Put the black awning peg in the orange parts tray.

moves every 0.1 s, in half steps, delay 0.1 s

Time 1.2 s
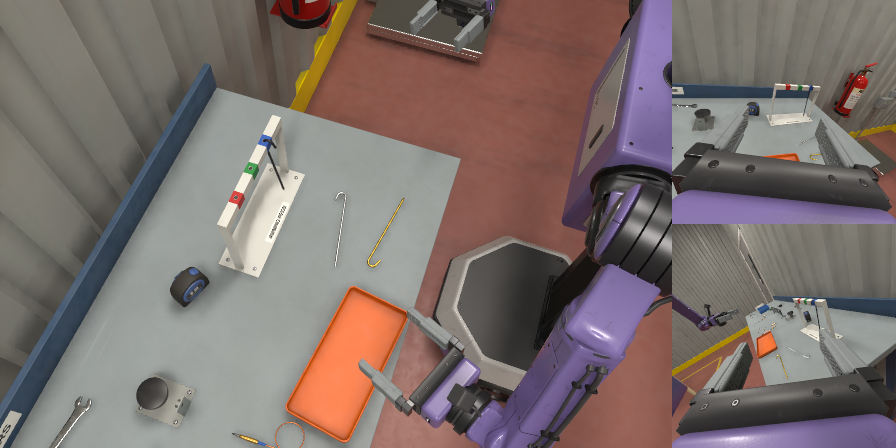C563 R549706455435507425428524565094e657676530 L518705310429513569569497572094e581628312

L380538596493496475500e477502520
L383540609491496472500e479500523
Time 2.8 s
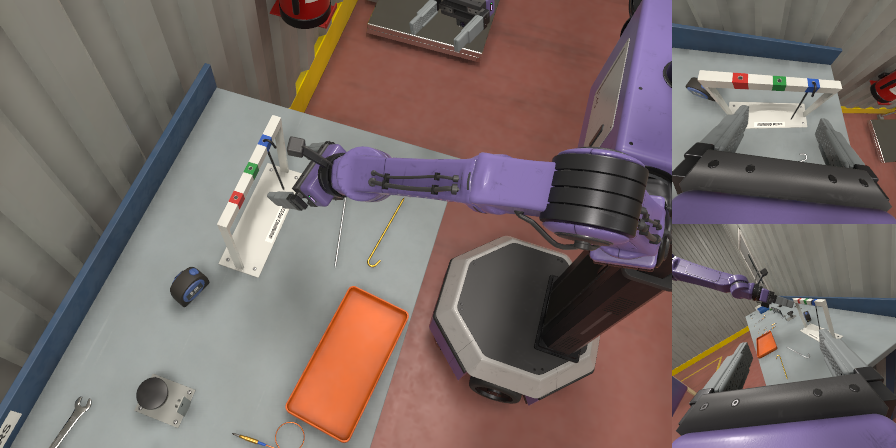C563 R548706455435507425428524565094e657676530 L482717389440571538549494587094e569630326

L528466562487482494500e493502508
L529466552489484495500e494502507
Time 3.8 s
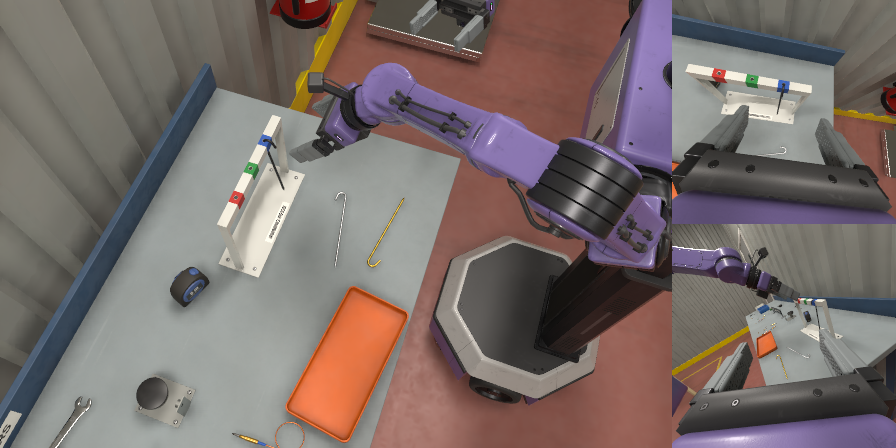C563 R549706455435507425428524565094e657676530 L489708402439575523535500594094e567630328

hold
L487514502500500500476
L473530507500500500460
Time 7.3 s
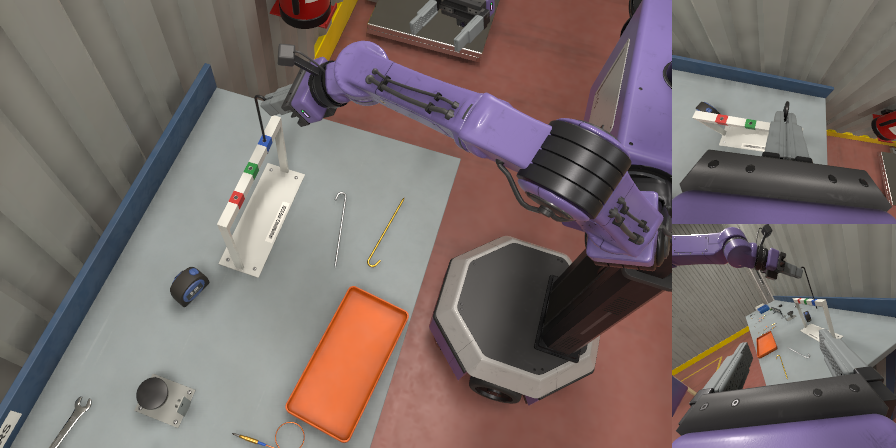C563 R549706455435507425428524565094e657676530 L473692406428565526533500594004e566630334

L502422501e514492489
L502450501e509494496
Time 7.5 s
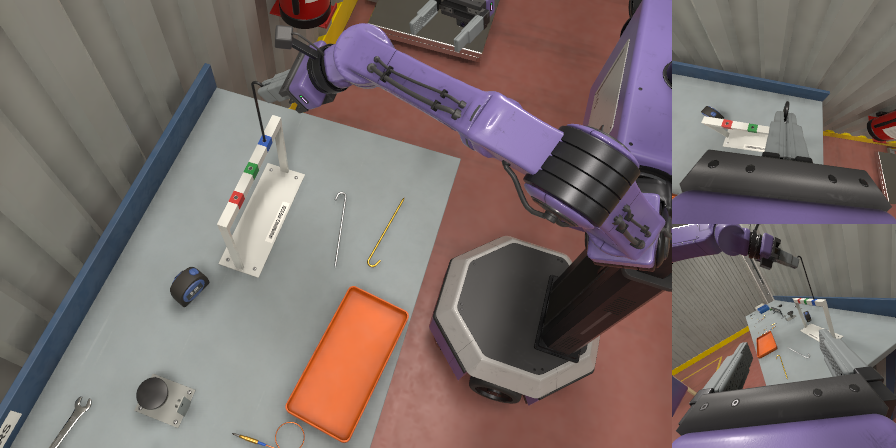C563 R549706455435507425428524565094e657676530 L473684406428565526534500594004e567630332

L500474500e506496500
Le502498501
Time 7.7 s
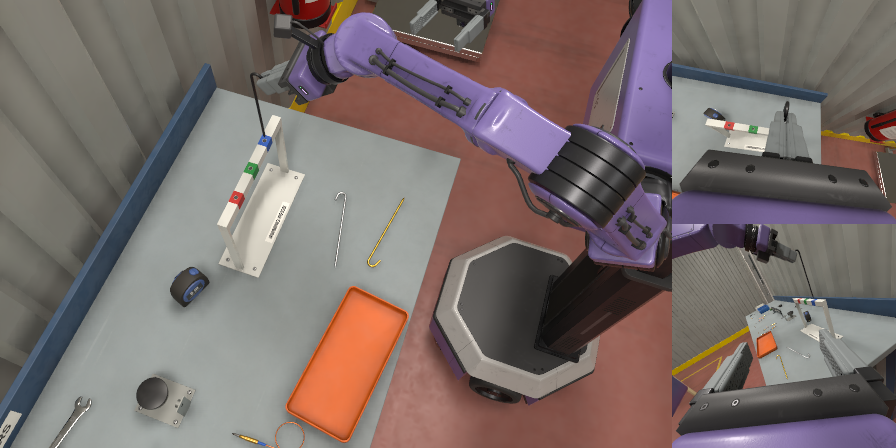C563 R549706455435507425428524565094e657676530 L473680406429565526534500594004e568629331

hold
hold
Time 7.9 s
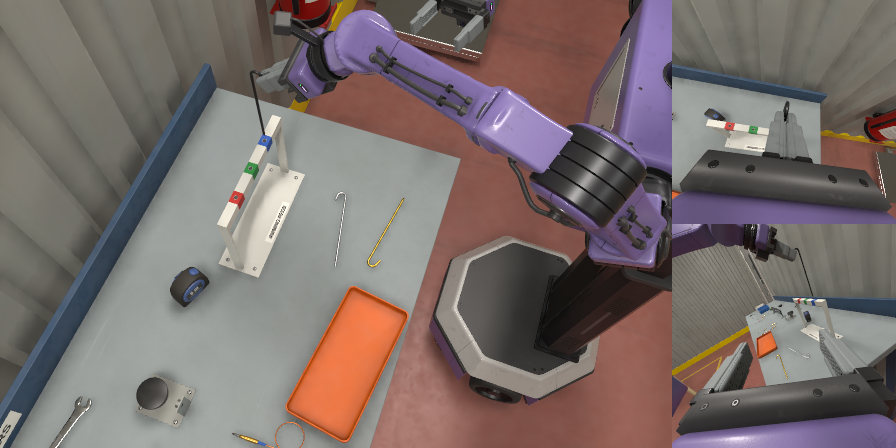C563 R549706455435507425428524565094e657676530 L473680406428565526534500594004e568629331

hold
L504502493496502501500
L508504486491504504500
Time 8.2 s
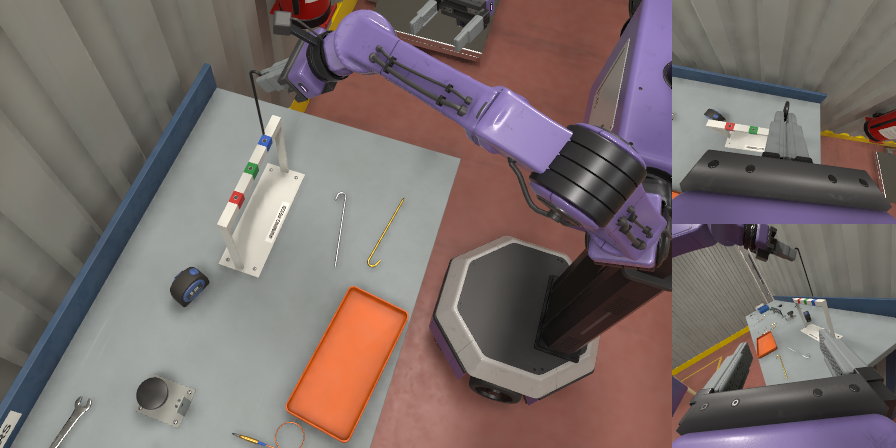C563 R549706455435507425428524565094e657676530 L473680406428565526534500594004e568629331

L515510469480506505500
L524516455471508506500
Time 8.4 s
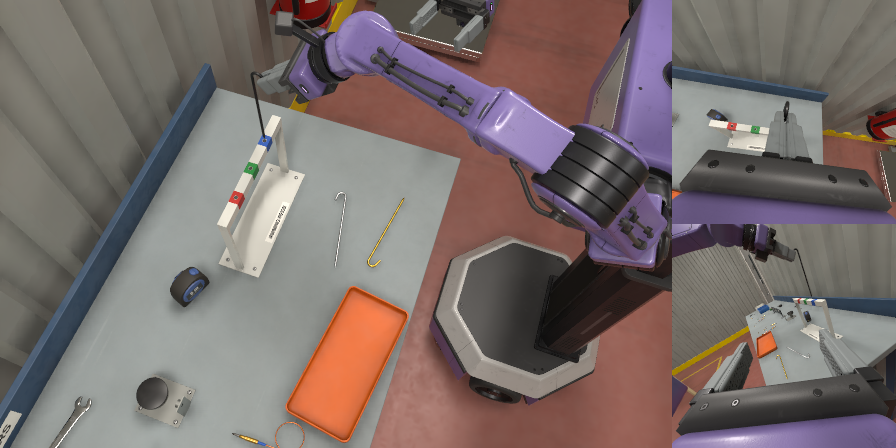C563 R548706455435507425428524565094e657676530 L474680405428565525535503594004e569629331

L533526437458512509500
L541534422445516509500
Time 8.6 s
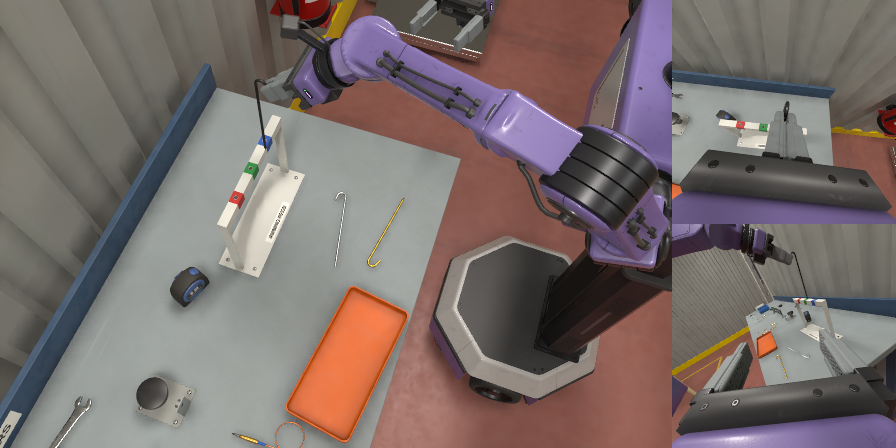C563 R548706455435507425428524565094e657676530 L476681401427566521537511592004e571628330

L548544408435518508500e554474493
L553552397428520504500e557472496
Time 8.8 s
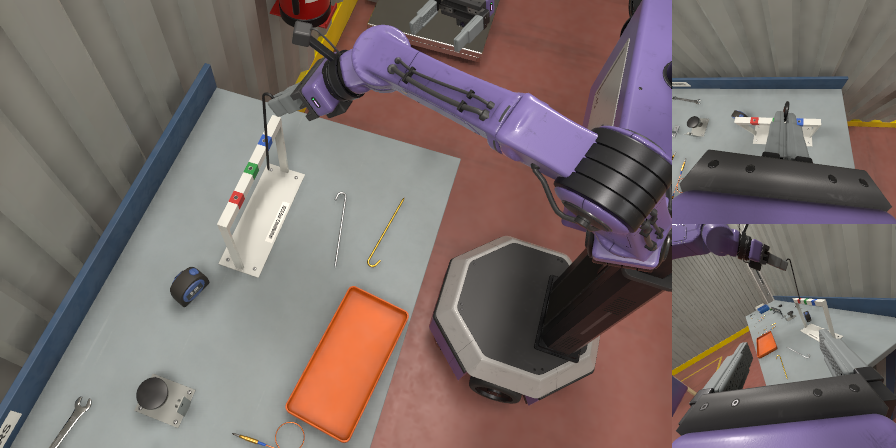C563 R548706455435507425428524565094e657676530 L479684395426566515541526588004e574626328

L557560392425522501500e544484484
L557568390422524496500e519504456
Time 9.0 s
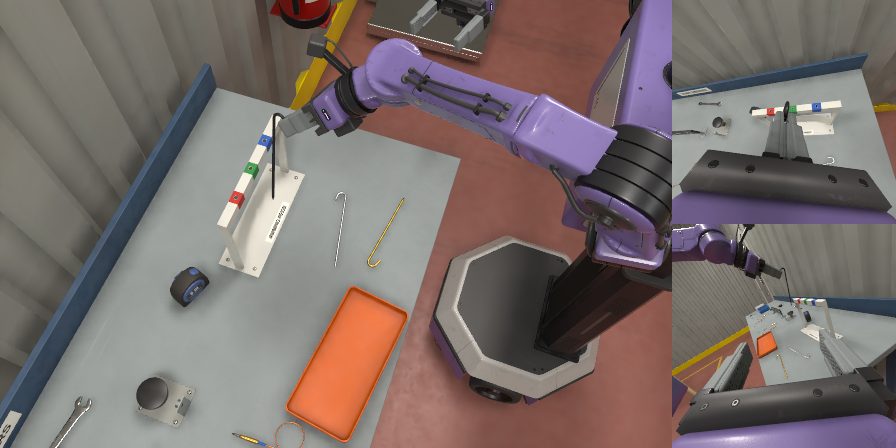C563 R549706455435507425428524565094e657676530 L483688387426567506545542579004e578624328

L556576387424524490500e498522437
L553580388423524486500e484530433
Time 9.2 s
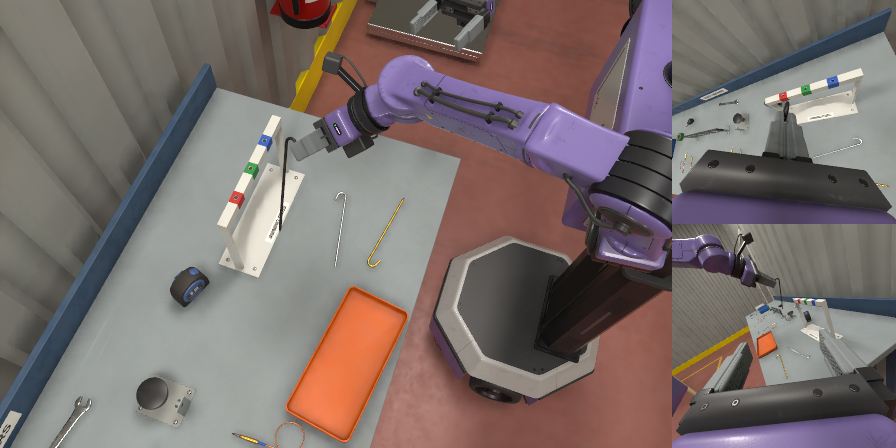C563 R549706455435507425428524565094e657676530 L489695377427568495551560561004e581624322

L553588388424526482500e483528443
L555592391425526478500e486522463
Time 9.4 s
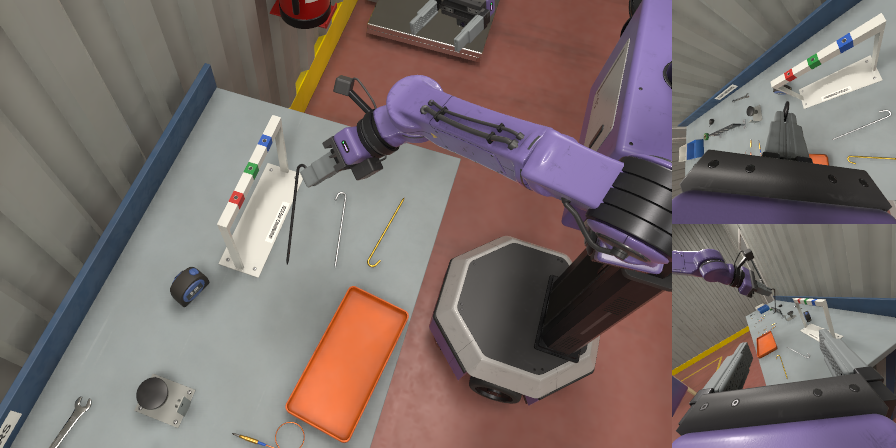C563 R549706455435507425428524565094e657676530 L492700370428569488556567549004e580626320

L556598393429526473500
L554604393430526467500
